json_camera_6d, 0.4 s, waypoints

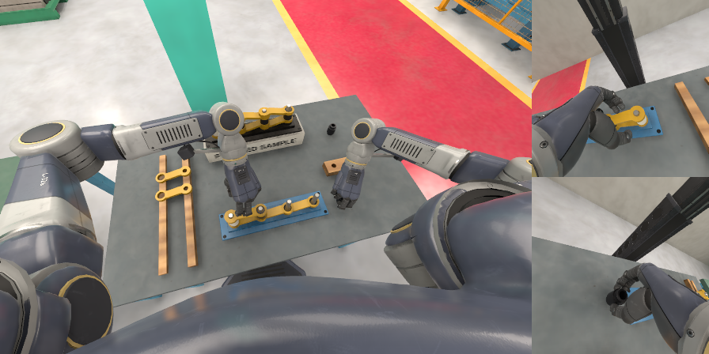R 260 72 656, 1 46 89, -28 85 -44, 25, tips 15 25 124, 24 65 125, 7 64 125, -10 43 56, -22 42 51. L -85 71 552, -20 50 84, -50 -79 35, 42, tips 15 -18 124, 24 -75 125, 7 -75 125, -10 -40 63, -22 -39 58. Base. Head -9 62. Camera 660, 0 -47 -88
{"right": {"position": [0.260, 0.072, 0.656], "rotation": [0.960, 0.245, -0.135, -0.280, 0.851, -0.444], "gripper": 0.025, "thumb": [0.015, 0.025, 0.124], "index": [0.024, 0.065, 0.125], "middle": [0.007, 0.064, 0.125], "ring": [-0.010, 0.043, 0.056], "little": [-0.022, 0.042, 0.051]}, "left": {"position": [-0.085, 0.071, 0.552], "rotation": [-0.844, 0.346, -0.411, -0.497, -0.792, 0.354], "gripper": 0.042, "thumb": [0.015, -0.018, 0.124], "index": [0.024, -0.075, 0.125], "middle": [0.007, -0.075, 0.125], "ring": [-0.010, -0.040, 0.063], "little": [-0.022, -0.039, 0.058]}, "base": [0.000, 0.000, 0.000], "head": [-0.158, 1.083]}

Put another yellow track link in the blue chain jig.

{"right": {"position": [0.239, 0.037, 0.581], "rotation": [0.950, 0.274, -0.150, -0.312, 0.843, -0.437], "gripper": 0.010, "thumb": [0.016, 0.037, 0.121], "index": [0.023, 0.058, 0.123], "middle": [0.006, 0.059, 0.123], "ring": [-0.010, 0.043, 0.055], "little": [-0.021, 0.042, 0.051]}, "left": {"position": [-0.148, 0.044, 0.577], "rotation": [-0.345, 0.802, -0.487, -0.933, -0.349, 0.086], "gripper": 0.042, "thumb": [0.016, -0.018, 0.124], "index": [0.024, -0.076, 0.125], "middle": [0.007, -0.075, 0.125], "ring": [-0.010, -0.040, 0.066], "little": [-0.021, -0.039, 0.059]}, "base": [0.000, 0.000, 0.000], "head": [-0.158, 1.083]}
